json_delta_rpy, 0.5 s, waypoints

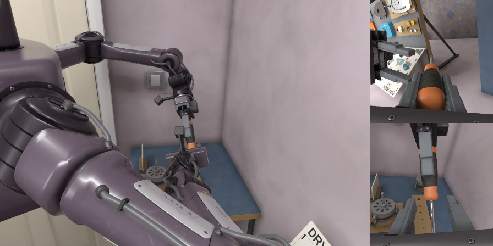R 468 -12 296, 66 70 -27, 75 -60 26, 44. L 510 51 309, -27 -65 -71, 59 48 -65, 29. Base. Camera 48 -554 707, 54 73 -42, 81 -59 1

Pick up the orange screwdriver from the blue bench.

{"right": {"position": {"x": -4.4, "y": -6.1, "z": -1.3}, "rotation": {"roll": 0.0, "pitch": 0.4, "yaw": 0.0}}, "left": {"position": {"x": 5.5, "y": 59.4, "z": -21.8}, "rotation": {"roll": 20.8, "pitch": 1.2, "yaw": 16.5}, "grip": 0.01}, "base": {"forward": -0.7, "left": 0.0, "turn_left": 0.0}}
